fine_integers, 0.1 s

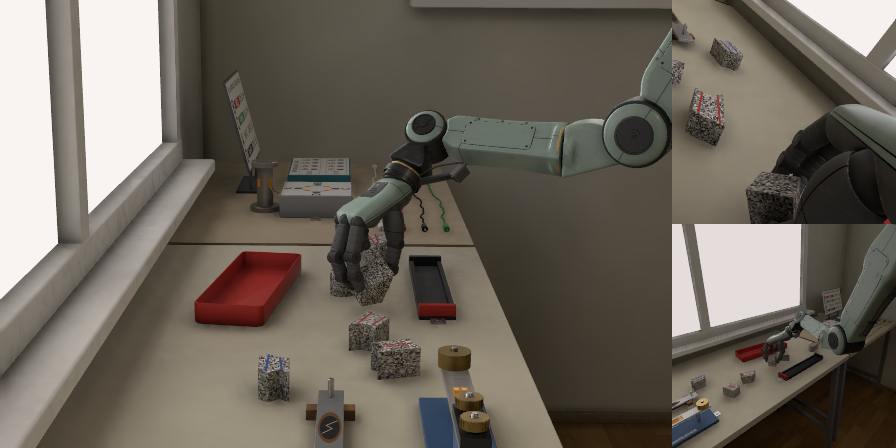R 580 -284 55, 8 16 -98, 96 24 12, 35, tips 19 30 148, 31 84 150, 8 84 150, -13 50 69. Base. Camera 1181 1309 544, -31 -92 -23, -95 32 1
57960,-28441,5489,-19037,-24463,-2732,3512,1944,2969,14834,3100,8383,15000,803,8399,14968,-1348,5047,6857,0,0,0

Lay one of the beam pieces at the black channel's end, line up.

57923,-28162,5666,-17939,-27349,-969,2016,2082,4616,14448,2954,7615,14766,736,7591,14677,-1348,5138,6688,-1,0,0
